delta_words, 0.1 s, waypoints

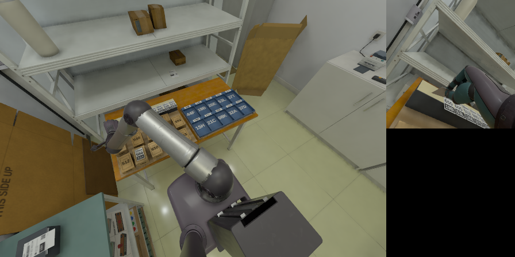R -534 702 491, -32 75 59, -33 -67 67, 0, tips 15 38 125, 17 50 125, 6 44 68, -10 41 61, -21 40 55. Base. Camera 1618, 0 83 56, 100 0 0

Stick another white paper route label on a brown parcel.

R right 11 down 6 near 59 tipnear 2 cw 1 open 1t500505498i500499499m500500501r500500500l500500500 B500499500
